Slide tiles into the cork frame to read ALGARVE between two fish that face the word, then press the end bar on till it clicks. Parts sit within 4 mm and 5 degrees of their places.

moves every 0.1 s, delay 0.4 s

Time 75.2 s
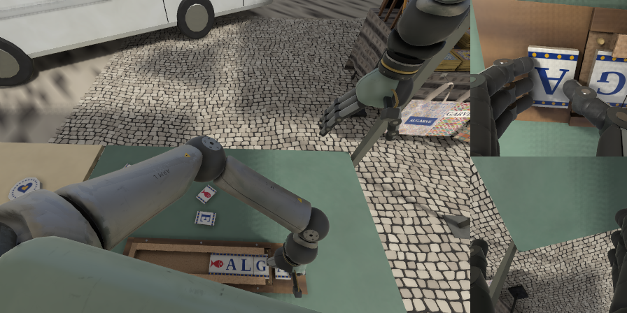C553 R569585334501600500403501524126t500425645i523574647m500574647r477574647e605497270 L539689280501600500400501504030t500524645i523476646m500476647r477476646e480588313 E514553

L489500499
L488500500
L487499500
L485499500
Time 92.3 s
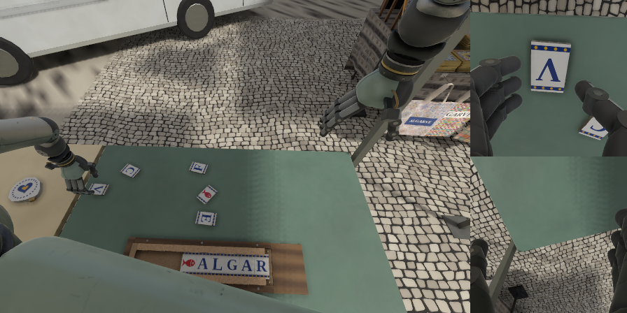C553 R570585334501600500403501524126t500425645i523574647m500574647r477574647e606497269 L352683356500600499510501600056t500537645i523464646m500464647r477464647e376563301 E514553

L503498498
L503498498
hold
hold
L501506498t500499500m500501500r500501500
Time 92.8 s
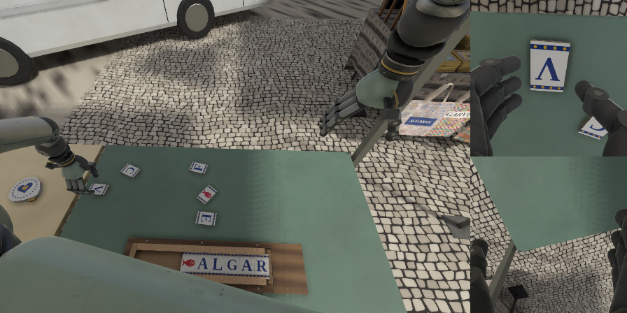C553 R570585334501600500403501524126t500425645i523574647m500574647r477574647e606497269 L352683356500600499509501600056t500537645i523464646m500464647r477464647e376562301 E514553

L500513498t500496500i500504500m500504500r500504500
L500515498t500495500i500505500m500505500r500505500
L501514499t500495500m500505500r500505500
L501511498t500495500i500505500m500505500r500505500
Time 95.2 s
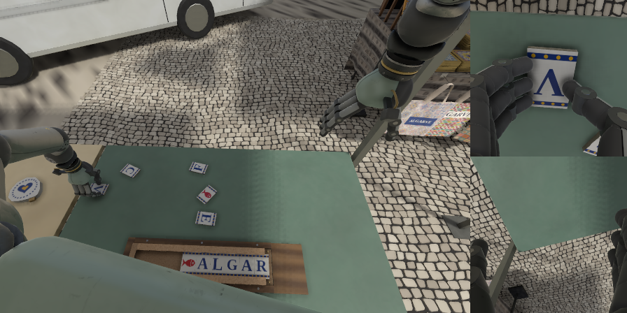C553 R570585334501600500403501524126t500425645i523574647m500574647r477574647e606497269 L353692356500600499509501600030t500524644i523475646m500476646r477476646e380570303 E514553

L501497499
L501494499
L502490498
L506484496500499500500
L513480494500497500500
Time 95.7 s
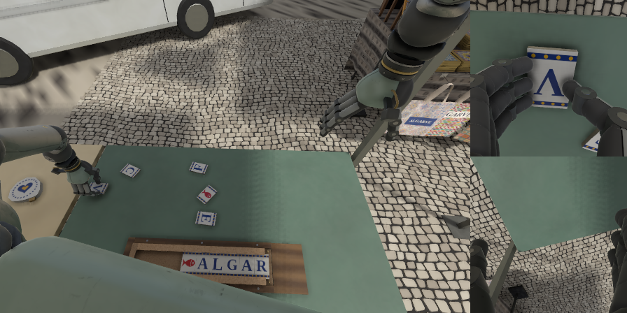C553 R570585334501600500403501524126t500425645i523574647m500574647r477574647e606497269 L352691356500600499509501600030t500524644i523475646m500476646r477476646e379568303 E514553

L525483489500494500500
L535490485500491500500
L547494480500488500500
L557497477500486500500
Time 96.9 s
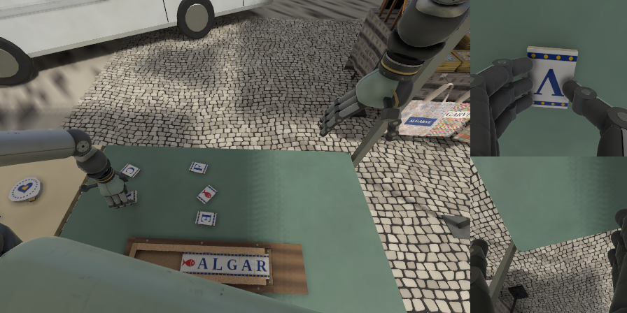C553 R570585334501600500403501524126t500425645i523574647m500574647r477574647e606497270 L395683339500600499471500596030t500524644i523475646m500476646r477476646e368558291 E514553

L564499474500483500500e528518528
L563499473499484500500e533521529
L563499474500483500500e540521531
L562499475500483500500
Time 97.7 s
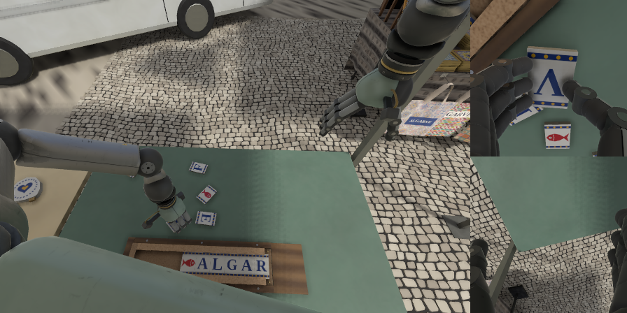C553 R570585334501600500403501524126t500425645i523574647m500574647r477574647e605497270 L450682316501600499428501570030t500524644i523475646m500476646r477476646e387570310 E514553

L562500474500483500500e573511516
L562499474500484500500e578501513
L563499474500483500500e581496507
L563499474500483500500e579495499
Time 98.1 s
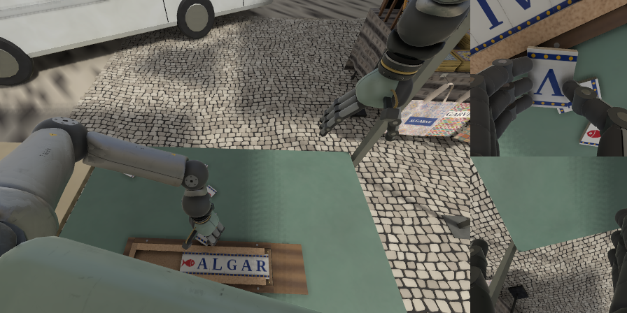C553 R570585334501600500403501524126t500425645i523574647m500574647r477574647e605497270 L478682304501600499413501549030t500524644i523475646m500476646r477476646e411581320 E514553

L560499475500486500500e571498490
L558499475500488500500e566496485
L549501478500491500500e553499482
L539504483500494499500e538504482
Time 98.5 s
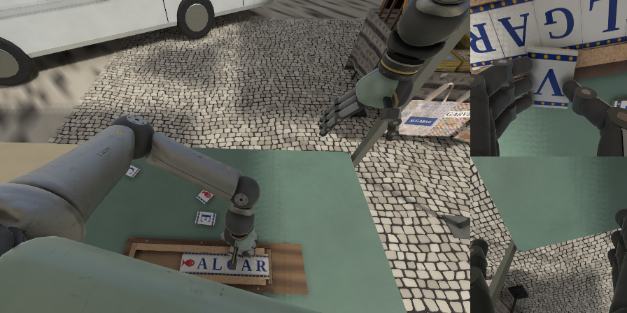C553 R570585334501600500403501524126t500425645i523574647m500574647r477574647e605497269 L506682293501600500403501526030t500524644i523475646m500476646r477476646e444584325 E514553

L526510489500496499500
L514515494
L505513497
L500509498
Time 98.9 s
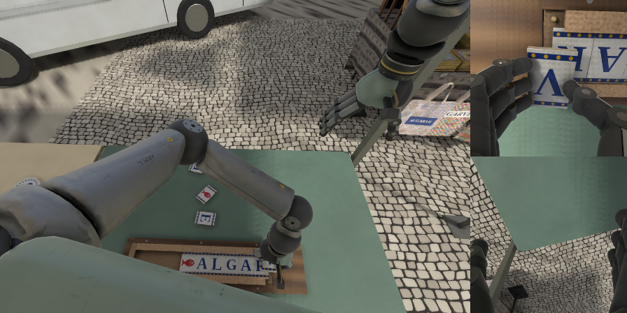C553 R569585334501600500403501524126t500425645i523574647m500574647r477574647e605497270 L530683283500600500400500508030t500524644i523475646m500476646r477476646e473583320 E514553

hold
L499500499
hold
hold
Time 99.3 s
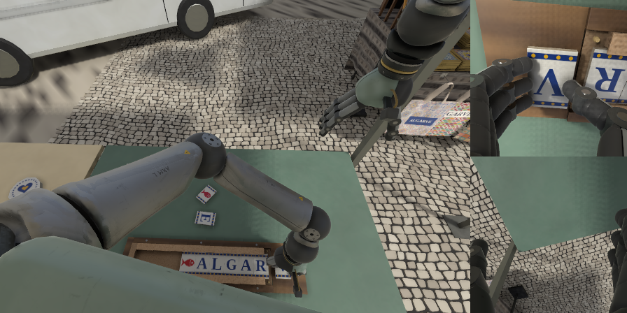C553 R569585334501600500403501524126t500425645i523574647m500574647r477574647e604497270 L539688280501600500400501504030t500524644i523475646m500476646r477476646e480586314 E514553

hold
hold
L498500500
L497500500
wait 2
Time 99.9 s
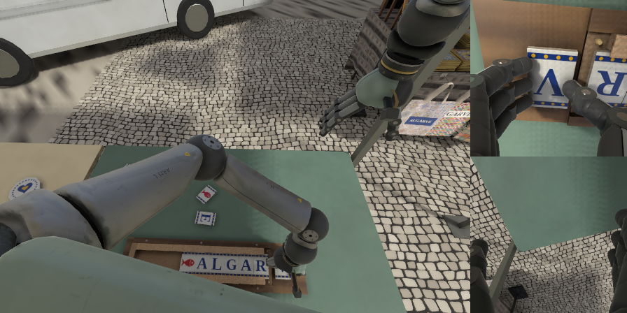C553 R569585334501600500403500524126t500425645i523574647m500574647r477574647e605497270 L539689280501600500400501504030t500524644i523475646m500476646r477476646e480587314 E514553

L496501499
L493503499
L491503499
L490502499
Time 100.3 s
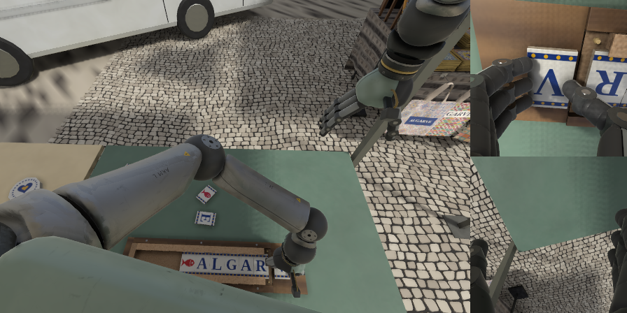C553 R569585334501600500403501524126t500425645i523574647m500574647r477574647e605497270 L538689280501600500400501504030t500524644i523475646m500476646r477476646e479587314 E514553

L489501500
L488500500
L487500500
L485500500
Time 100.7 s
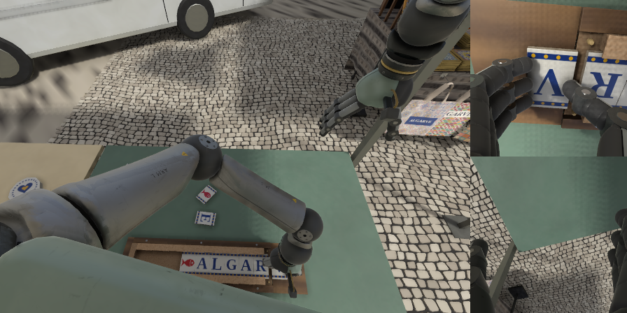C553 R569585334501600500403501524126t500425645i523574647m500574647r477574647e605497270 L536691280501600500400501504030t500524644i523475646m500476646r477476646e478588314 E514553

L484500500
L483500500
L482500500
L483500500
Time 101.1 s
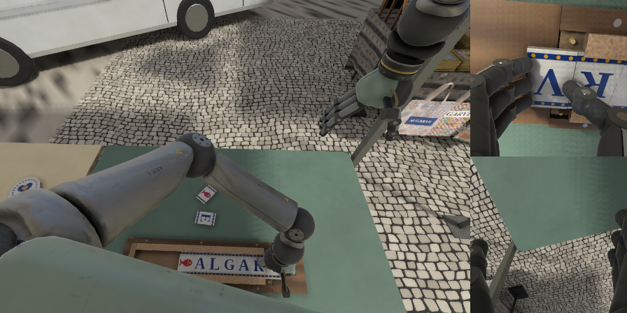C553 R569585334501600500403500524126t500425645i523574647m500574647r477574647e605497270 L531691280501600500400501504030t500524644i523475646m500476646r477476646e474588316 E514553

L487500499
L490499500
hold
hold
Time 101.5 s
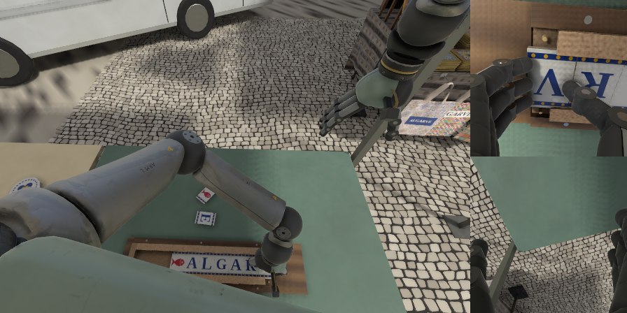C553 R569585334501600500403500524126t500425645i523574647m500574647r477574647e605497270 L524691280501600500400501504030t500524644i523475646m500476646r477476646e468588318 E514553

L499499499
hold
Lt500479491r500512496
Lt500486495i500506498m500507498r500507498
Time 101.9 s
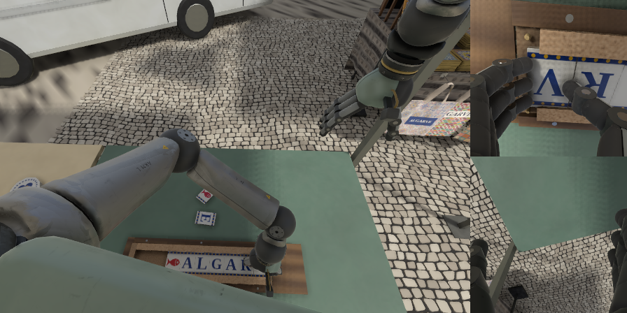C553 R569585334501600500403501524126t500425645i523574647m500574647r477574647e605497270 L521691281501600500400501504030t500524644i523475646m500476646r477476646e465588320 E514553

L499497499t500502500i500496500m500496500r500496500
L499494499t500513501i500489500m500489500r500489500e502493503
L499490500500501500500t500515501i500488500m500488500r500488500e502491504
L495485503500505500500
L489481508500509500500t500506500i500497500m500496500r500496500
L480484516500517500500m500499500r500499500
L470491523500526500500
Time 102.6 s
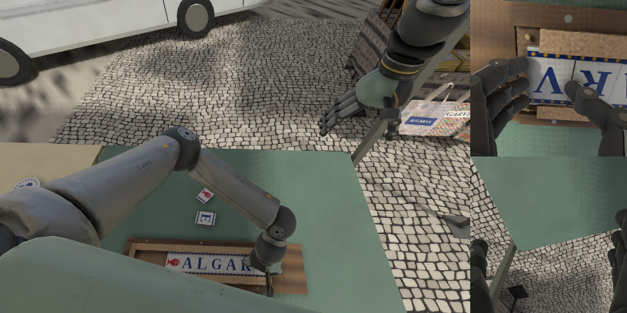C553 R569585334501600500403501524126t500425645i523574647m500574647r477574647e605497270 L521689281501600500400501505041t500529644i523469646m500470646r477470646e466587320 E514553

L459496531499536500500
L452499537499542500500e454471516
L449499540500546499500e452467513
L448499540500547499500e452468508
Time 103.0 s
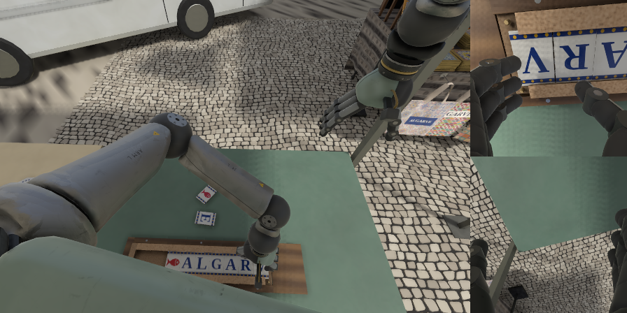C553 R569585334501600500403500524126t500425645i523574647m500574647r477574647e605497270 L515683286501600500403501525056t500537645i523464646m500464646r477464646e461581324 E514553

L448499540500547500500e454470504
L452499538500545500500
L459500533500539500500e459488495
L467500527500532500500e459500491
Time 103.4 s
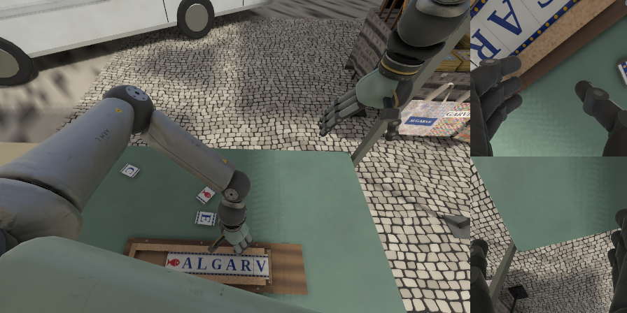C553 R570585334501600500403501524126t500425645i523574647m500574647r477574647e605497269 L494683303501600500438501578056t500537645i523464646m500464646r477464646e443569331 E514553

L476500518500522500500e468507490
L486499510500513500500e480506493
L494499504500507500500e491505496
hold
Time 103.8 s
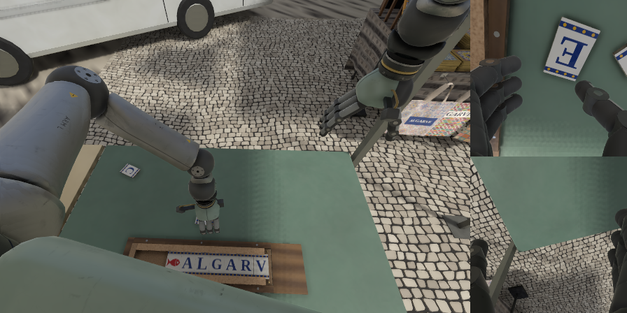C553 R570585334501600500403501524126t500425645i523574647m500574647r477574647e605497269 L475683319500600499495501600056t500537645i523464646m500464646r477464646e423559331 E514553

hold
hold
hold
hold
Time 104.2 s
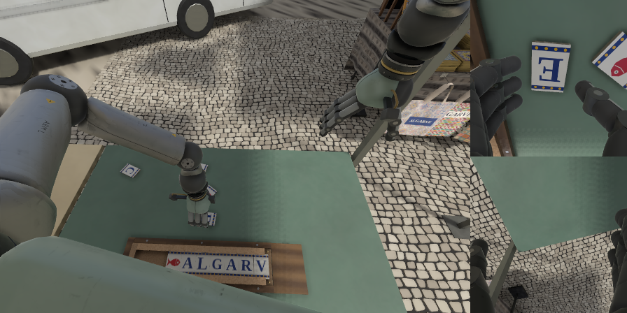C553 R570585334501600500403501524126t500425645i523574647m500574647r477574647e606497269 L469683324500600499513501599056t500537645i523464646m500464646r477464646e413561327 E514553

hold
L501499498
hold
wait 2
L501507499t500497500i500503500m500503500r500503500e500511498
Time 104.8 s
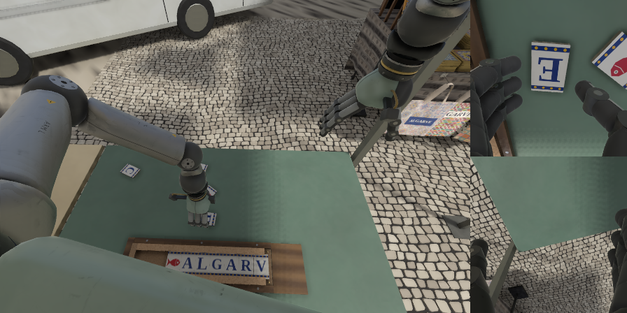C553 R570585334501600500403501524126t500425645i523574647m500574647r477574647e605497269 L469683324500600499513501599056t500537645i523464646m500464646r477464646e413561327 E514553

L501515499t500495500i500505500m500505500r500505500e500519496
L501517499e502517497
L501515499t500495500i500504500m500505500r500505500
L501512498t500495500i500504500m500505500r500505500
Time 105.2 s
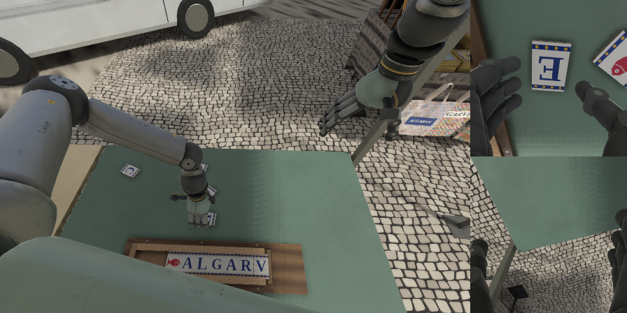C553 R570585334501600500403501524126t500425645i523574647m500574647r477574647e605497270 L470683324500600499513501599056t500537645i523464646m500464646r477464646e413561327 E514553

L500510499t500495500i500504500
L500507499i500501500m500501500r500501500
L500504499t500489497i500505499m500505499r500505499
Lt500499500i500502500m500501500r500501500
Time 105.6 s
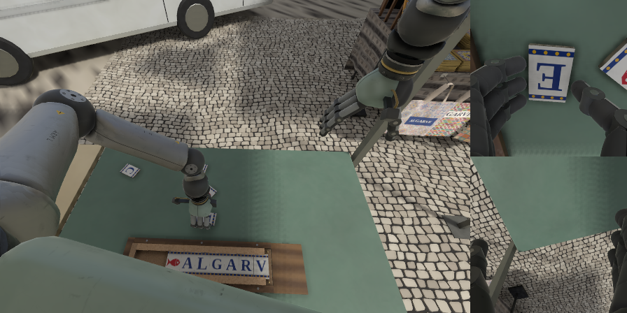C553 R570585334501600500403501524126t500425645i523574647m500574647r477574647e605497269 L470690323500600499513501599045t500532645i523469646m500470646r477470646e413568326 E514553

Lt500496499i500502500m500503500r500503500
Lt500493499i500503500m500505500r500505500
L500500499t500495499i500502500m500504499r500504499
Lt500495499i500503500m500504499r500504499
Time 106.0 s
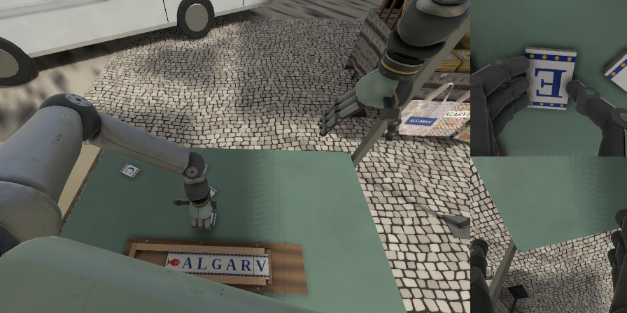C553 R570585334501600500403501524126t500425645i523574647m500574647r477574647e605497269 L470693323500600499513501599035t500526644i523473646m500473646r477473646e414570326 E514553

Lt500488496i500507498m500507498r500507498
Lt500479492i500511497m500512497r500512497
Lt500478492i500512497
Lt500478491
hold
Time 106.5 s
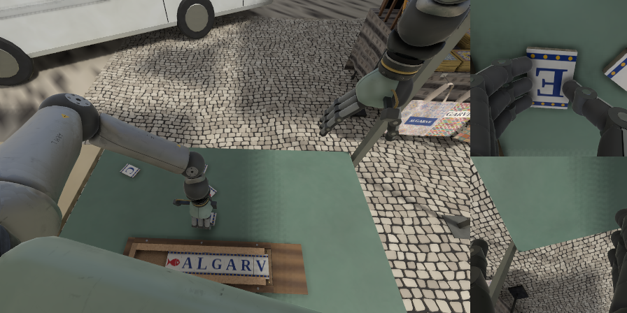C553 R570585334501600500403501524126t500425645i523574647m500574647r477574647e605497270 L470693324500600499513501599030t500524644i523475646m500475646r477476646e414570326 E514553

L500499499
L500495499
L500492499
L500494499
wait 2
L500495499
L501490499500499500500
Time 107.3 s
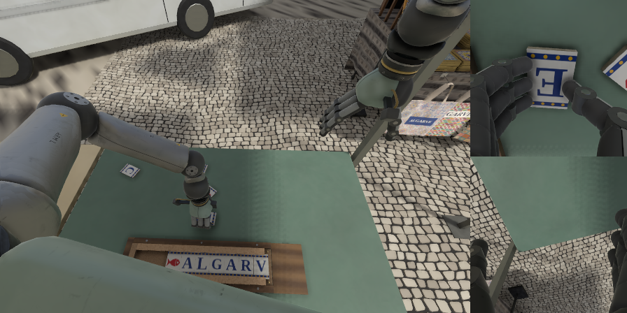C553 R570585334501600500403501524126t500425645i523574647m500574647r477574647e605497269 L470691323500600499513501599030t500524644i523475646m500475646r477476646e414569326 E514553

L505484496500496500500
L510481492500491500500
L521484486500483501500
L531491480500476501500
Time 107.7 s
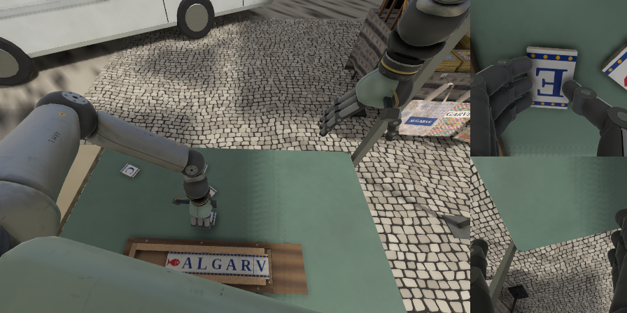C553 R570585334501600500403501524126t500425645i523574647m500574647r477574647e605497269 L470690323500600499513501599030t500524644i523475646m500475646r477476646e413569326 E514553

L542496473501467501500
L550498469501460501500e545521504
L556499464500456500500e552525500
L555499465500456500500e553526495
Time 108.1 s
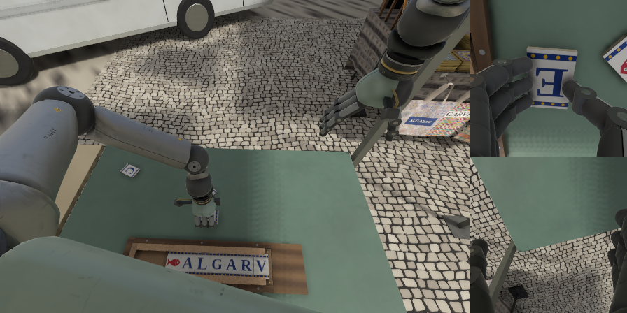C553 R570585334501600500403501524126t500425645i523574647m500574647r477574647e606497269 L475683320500600499498501600030t500524644i523475646m500475646r477476646e415567327 E514553

L556500463501455500500e556525491
L556499464501455500500e562515489
L555499464500459500500e566503488
L551500466500466500500e562501484
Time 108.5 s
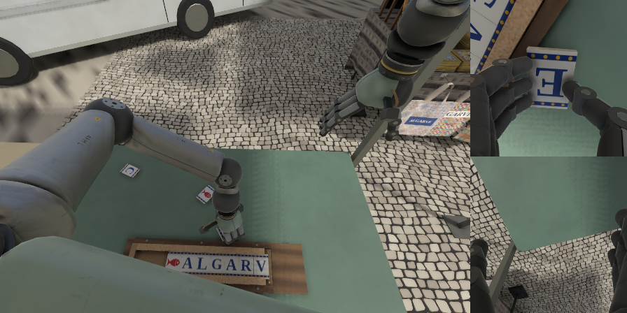C553 R570585334501600500403501524126t500425645i523574647m500574647r477574647e605497269 L496682307500600499445501583030t500524644i523475646m500475646r477476646e433576328 E514553

L543502471500475500500e552499483
L535504476500482500500e541500483
L524510484500490500500e526505485
L512515490
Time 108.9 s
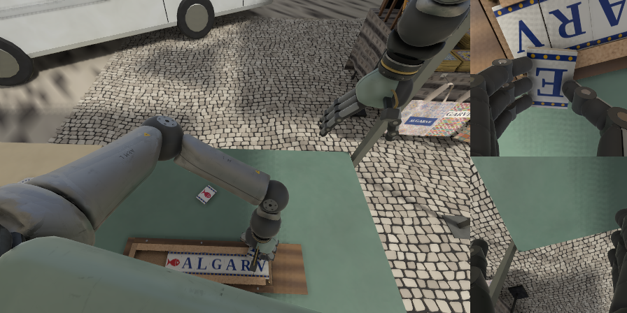C553 R569585334501600500403501524126t500425645i523574647m500574647r477574647e605497270 L521683291501600500405501533030t500524644i523475646m500475646r477476646e460583323 E514553

L504514496500499499500
L501509498
L499504500
hold
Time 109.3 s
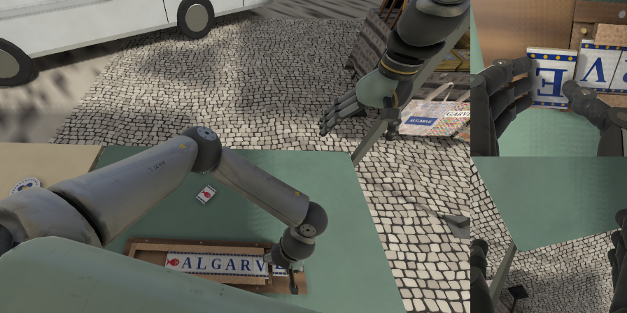C553 R569585334501600500403500524126t500425645i523574647m500574647r477574647e604497270 L537685281500600500400500505030t500524644i523475646m500475646r477476646e478584316 E514553

hold
hold
hold
hold
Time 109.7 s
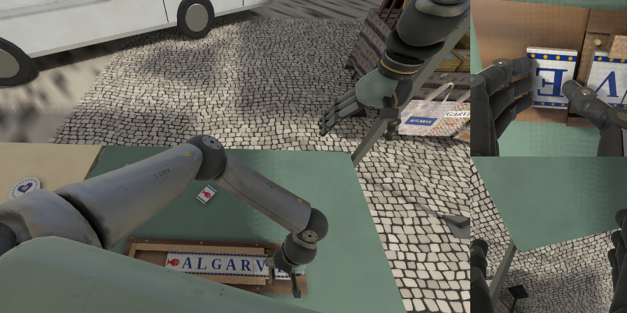C553 R569585334501600500403501524126t500425645i523574647m500574647r477574647e605497270 L539690280501600500400501504030t500524644i523475646m500475646r477476646e480587314 E514553

L498499500
hold
hold
hold
L496501499
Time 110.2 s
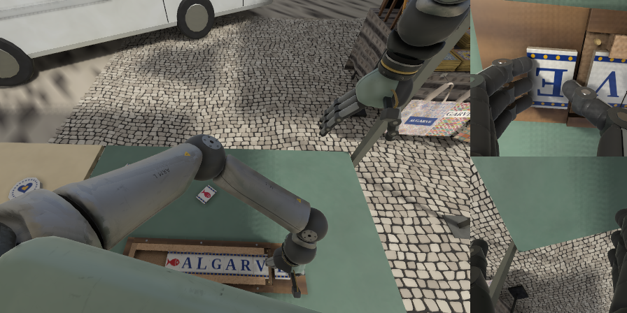C553 R569585334501600500403501524126t500425645i523574647m500574647r477574647e605497270 L538690280501600500400501504030t500524644i523475646m500475646r477476646e480587314 E514553

L493503499500501500500
L491503499
L490501499
L489500500
L488500500
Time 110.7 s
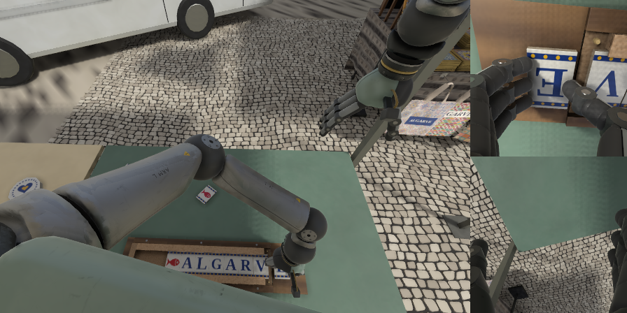C553 R569585334501600500403501524126t500425645i523574647m500574647r477574647e605497270 L538690280501600500400501504030t500524644i523475646m500475646r477476646e479587314 E514553

L488500500
L486500500
L484500500
L483500499
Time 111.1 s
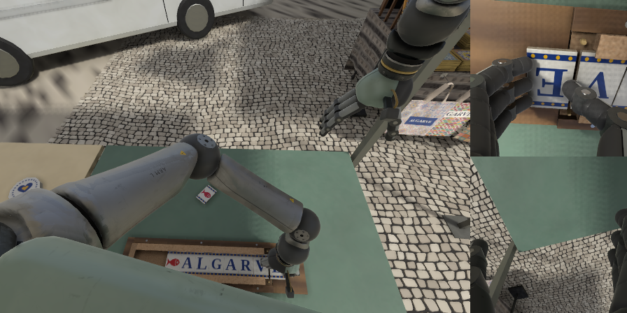C553 R569585334501600500403501524126t500425645i523574647m500574647r477574647e605497270 L534691280501600500400501505030t500524644i523475646m500475646r477476646e476588315 E514553

L482500500
L483500500e490496506
L486500500
L490499500
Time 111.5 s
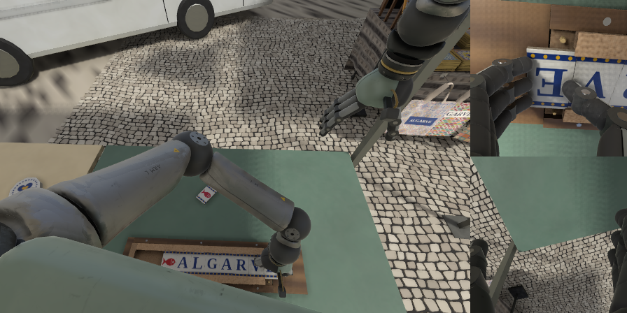C553 R569585334501600500403500524126t500425645i523574647m500574647r477574647e605497270 L529691280501600500400501505030t500523644i523475646m500475646r477475646e472588317 E514553

L495499499
hold
hold
hold
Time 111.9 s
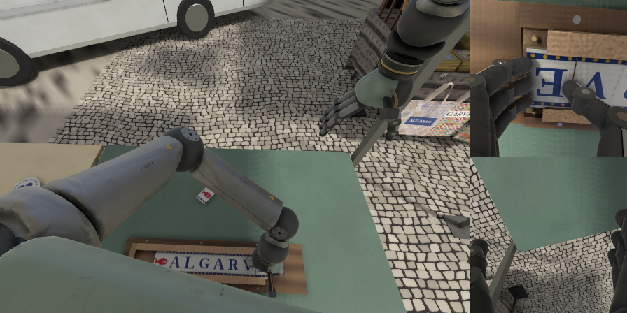C553 R569585334501600500403501524126t500425645i523574647m500574647r477574647e605497270 L522691280501600500400501505030t500523644i523475646m500475646r477475646e467587320 E514553

hold
L499499498
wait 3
Lt500481493i500510497m500511497r500510497
L499497499t500494498i500502499m500502499r500502499
L499493499t500509501i500492500m500492500r500492500
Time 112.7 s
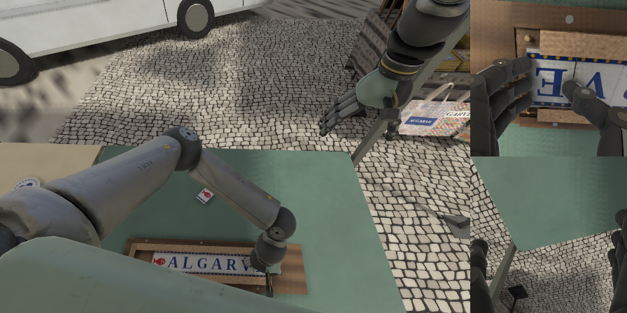C553 R569585334501600500403501524126t500425645i523574647m500574647r477574647e605497270 L521691280501600500400501505030t500523644i523475646m500475646r477476646e466587320 E514553

L499489500500501500500t500514501i500489500m500489500r500489500
L496484503
L491481509500502500500
L485484518500505500500
L479490526500507500500
L471495535500509500500
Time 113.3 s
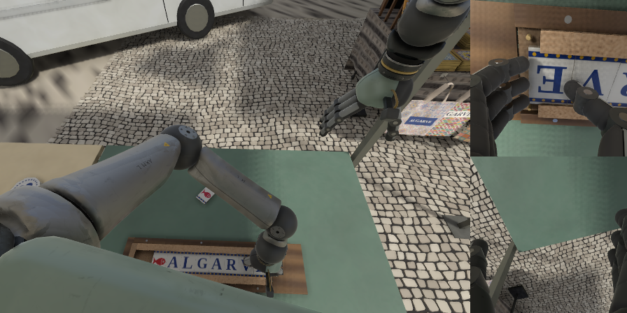C553 R569585334501600500403501524126t500425645i523574647m500574647r477574647e605497270 L521689280501600500400501506041t500528644i523470646m500470646r477470646e466586320 E514553

L465498541500511500500e459480514
L462499545500513500500e456478512
L462499547500513500500e455479508
L463500545500512500500e459482504
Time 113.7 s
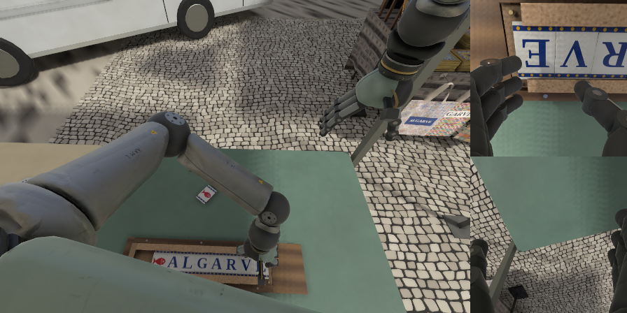C553 R569585334501600500403500524126t500425645i523574647m500574647r477574647e605497270 L515682288501600500401501513054t500537645i523465646m500465646r477465646e459580326 E514553

L462500546500513500500e462482502
L463499546500513500500e466483500
L462499548500513500500e468484498
L463500546500513500500e475484498
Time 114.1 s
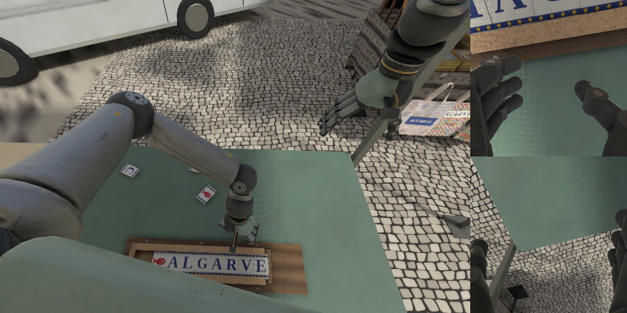C553 R570585334501600500403501524126t500425645i523574647m500574647r477574647e605497269 L500682307501600500405501530055t500537645i523464646m500465646r477465646e440571330 E514553

L465500544500512500500e477492496
L470499537500510500500e478500494
L476499528500508500500
L484499520501506500500
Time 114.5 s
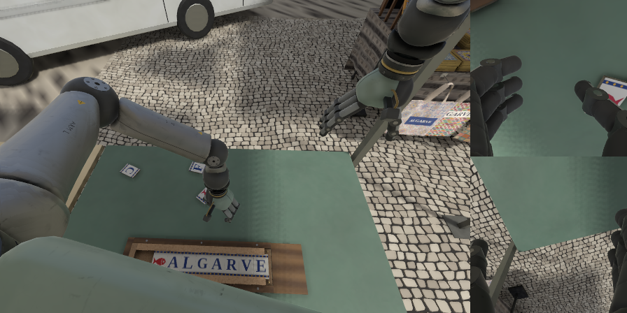C553 R570585334501600500403501524126t500425645i523574647m500574647r477574647e605497269 L484682329501600499412501548055t500537645i523464646m500465646r477465646e424563330 E514553

L490499512501504500500
L496499505
hold
hold
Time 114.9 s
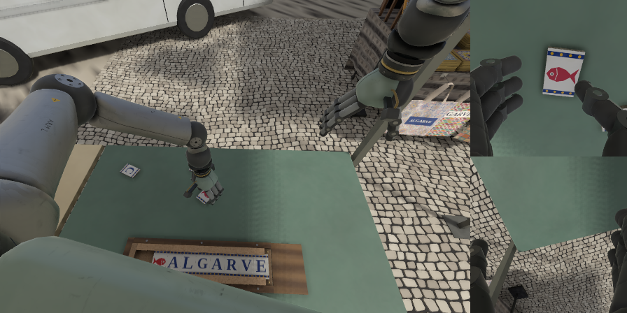C553 R570585334501600500403501524126t500425645i523574647m500574647r477574647e605497269 L471682345501600499421501561055t500537645i523464646m500465646r477465646e415561328 E514553

hold
hold
hold
hold
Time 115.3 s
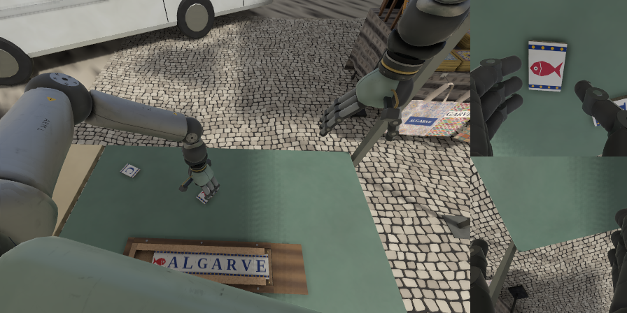C553 R570585334501600500403501524126t500425645i523574647m500574647r477574647e605497269 L468682349501600499423501564055t500537645i523464646m500465646r477465646e414560328 E514553

L501500499
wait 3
L501506499t500497500i500503500m500503500r500503500
L502514499t500495500i500505500m500505500r500505500
L503517499500499500500
